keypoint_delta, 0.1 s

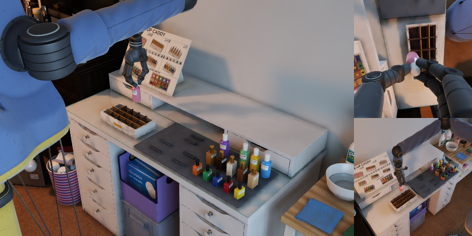R -205 906 1859, -5 100 -3, -79 -5 -61, 8, tips 0 -16 176, 15 15 178, -15 15 178. Base. Camera 1136, -1 51 86, 100 1 0

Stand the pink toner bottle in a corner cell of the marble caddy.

R457511528492500496505501505t500511495i500493498m500491497 B500500500
